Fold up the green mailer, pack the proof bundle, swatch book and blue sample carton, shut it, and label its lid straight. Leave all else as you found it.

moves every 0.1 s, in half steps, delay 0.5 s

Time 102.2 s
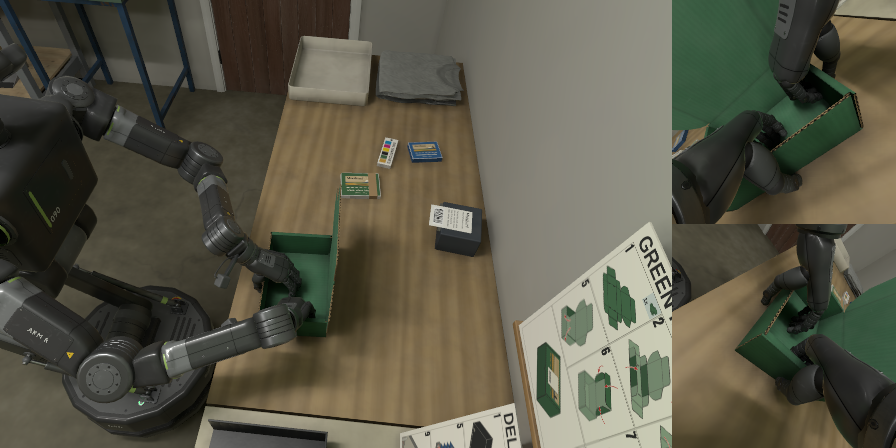C552 R481749365517598491506509599004t515540622i520558624m504559624r488560621l472558609e401708326 L468751393504600499401504509062t515493624i521415625m504417624r488420621l472418609e413716469

L483470504500492479500e499504508
L476428500500498484500t500495500i500503500m500502500r500497500l500497500e512484505
L469394476503510482500t500495500m500501500e522468492
Rt505531483m501488494 L461394449504522478500t500488500i499506500m500503500e523464475
L456422422506530476500t500498500i500501500m500501500
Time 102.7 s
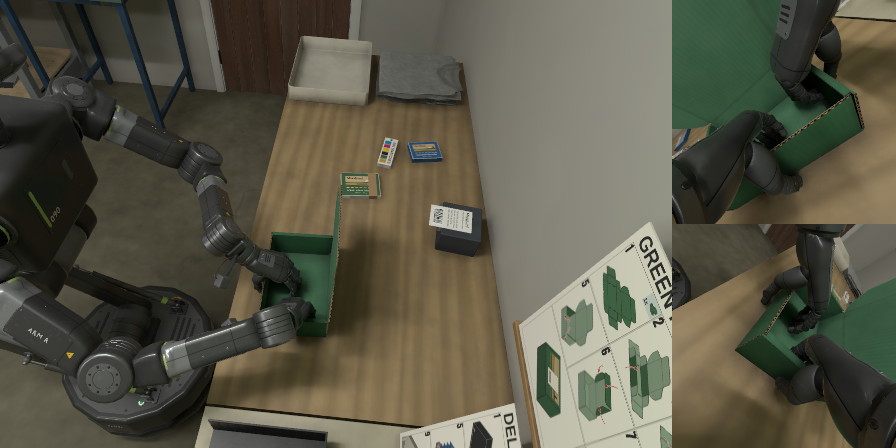C552 R481749365517598490506509599004t515540622i520558624m504559624r488559621l472558609e401708325 L469751393508600499401508507065t515495624i521415625m504416625r488420621l472418609e413717469

L461448409506530479500
L473478410504520486500t500504500
L484500421e505478438
L493518443e508472454
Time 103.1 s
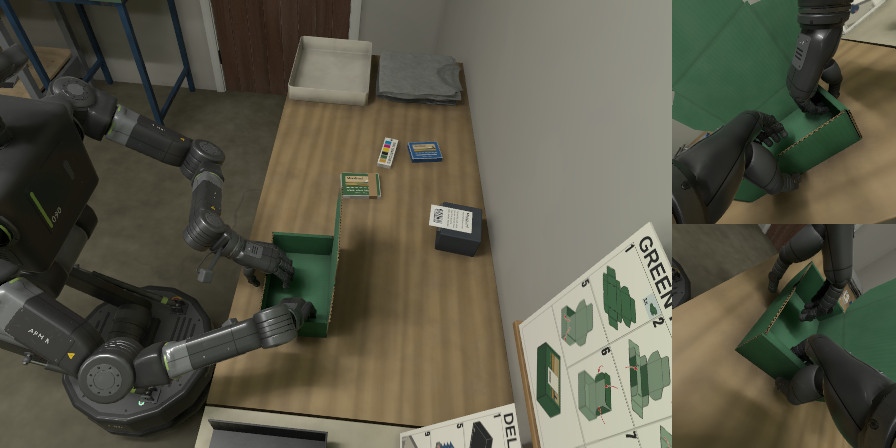C552 R481749365517598490506509599004t515540622i520558624m504559624r488559621l472558609e401708325 L465738391519598499402519509057t515489624i521417625m504417625r488417621l472415609e414715470

L497526460e509470471
L499530480500500500500e507482486
L498528494e506490498
L498524501e504494505
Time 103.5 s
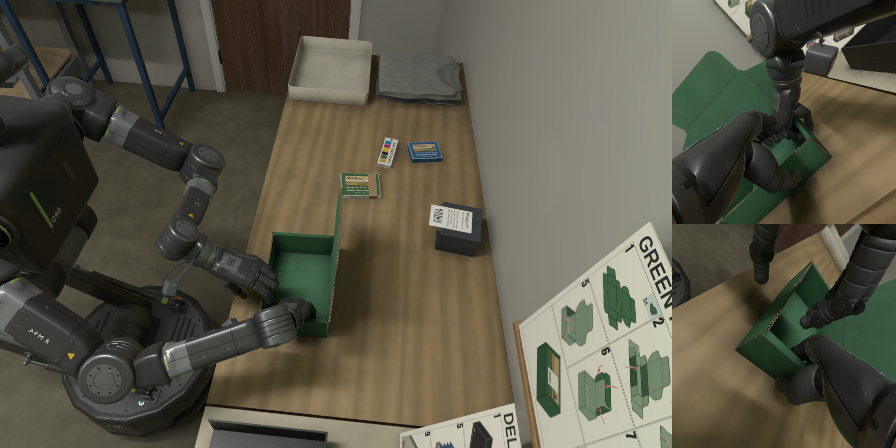C552 R481749365517598491506509599004t515540622i520558624m505559624r488559621l472558609e401708325 L459730375530595498408530525055t515488624i521418625m504418625r488417621l472415609e417711460

Rt504527487i500484494l500500501 L497526503e502496506
Rt503520492i501488496m500490495r500499500 Li499501501m501500501
Rt502513495i501492497m500492496
Rt501509497i500495498m500494497r500501500l500499500 L498508501m502501501
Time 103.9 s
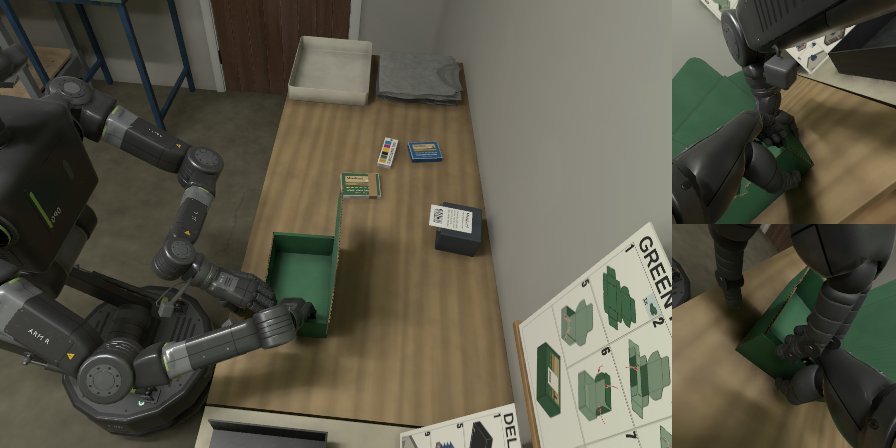C552 R481749365517598490506509599004t515540622i520558624m505558624r488559620l472558609e401708325 L459735367531595499408530525055t515488624i521418625m504418625r488417621l472415609e418706453

Rt501506498i500497499m500496498 Li498503500m503501501
Rt500502500i500499500m500499500r500500501
Rt500501500i500500501m500501500r500500501l500501500 Li497503500
Rt500500499i500501500m500501500r500501500l500502500 Li497504500
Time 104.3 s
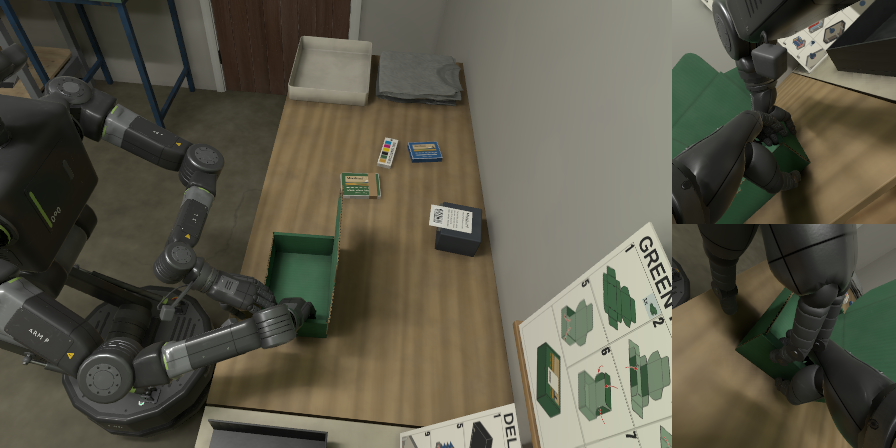C552 R481749365518598490506509599004t515539623i522558625m504558623r488559621l472558610e401708325 L458738367532595498408531525057t515488624i522416626m502417625r488417621l472415609e419705454

Rt500499500i500502500m500502500r500502499l500503500 Lm504501500
Rt500498499i500502499m500502500r500503499l500504500
Rt500494500i500505500m500505500r500505500l500507500 Li497505499
Rt500493501i500505500m500506501l500508500
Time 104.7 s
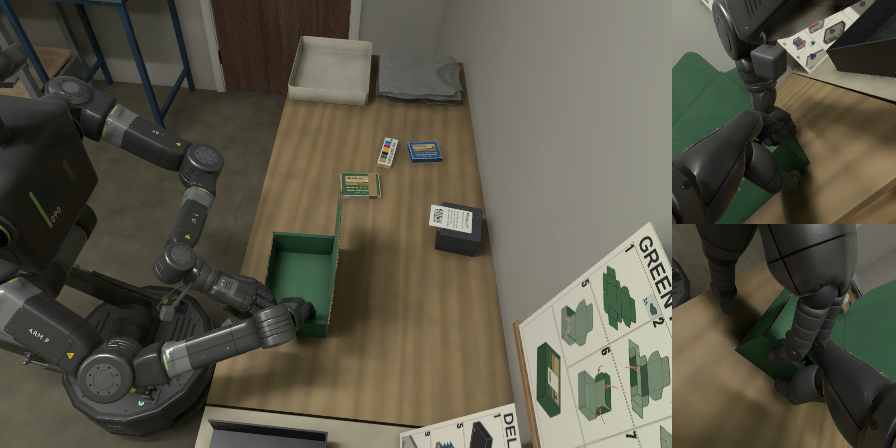C552 R481749365517598490506509599007t515537624i521559625m504559624r488560621l472557609e401708325 L458738367532595498408532525057t515488624i522416626m503417625r488417621l472415609e419705454

Rm500504501
Rt501496501i500501500m500501501r500501501 Li496505500m504500501
Rt501495501i500503501m500502501r500504501l500504500 L498504504
Rt500490500i500508500m500508500r500509501l500509500 L497490503m505500501e510482502
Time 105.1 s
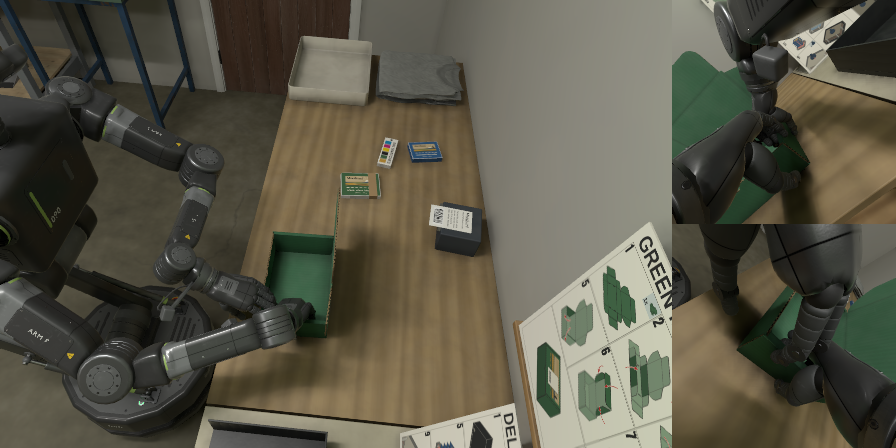C552 R481750365517598490506509599012t515535623i521562625m504562624r488563621l472562609e401708325 L459738367532595498408532525056t515488624i522416626m503418625r488417621l472415609e419705454

Rt500491500m500508500 L498472504i496506500e517462504
Rr500506500 L495452512e520456511
Ri499505500 L494438526t500503500i495503499m505497500r500498500l500498500e518462524
R497506500498500501500i499505501 L502442554498506504500i495501499m505495499r500497500l500497500
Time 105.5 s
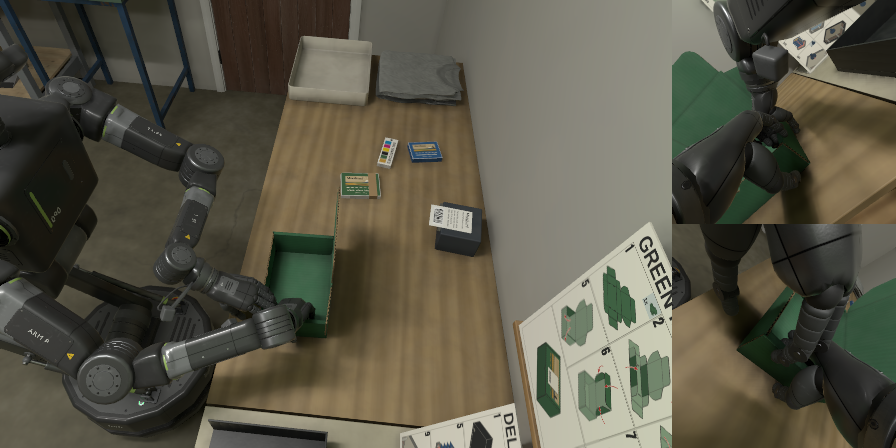C552 R481749365517598490506509599022t515529624i521566625m504566625r488566621l472568609e401708325 L459738367532595498408532525056t515488624i522417625m503418625r488417621l472415609e419705454

R497506497i499505502 L517452581498510507500i495500499m505494499
R499480498497498503500i500505502 L531462603498510507500i494499499
R499446496494496502500i501503502 L538466615498508507500m504495499e504482618
R499414493497494500500i501502501 L538470615499508508500i493495500e499478618
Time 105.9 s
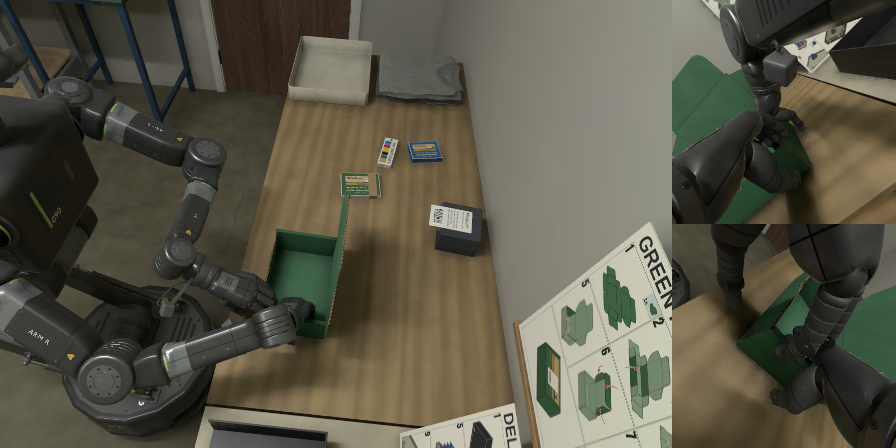C552 R481748365518598491506508600037t515520624i522571624m504574625r488575622l473577610e401708325 L458733369530595499408529525055t515488624i522418626m504419626r488417621l472415609e421700455

R492392494500492497500t497497500i501502500m500504500r500503500l500503500 L534476613501508510500i495490500m503503499e490476614
R462398483t494490500i502506499m500509500r500509500l500506500 L535480617501504510500i495487501m500503500r499502500
R435414474t492486499i503507499m500511500r500510500l500510500 L538484615501502510500i495485500m496503500
R442446482t496490499i501506499 L519490571i499492500m497504500
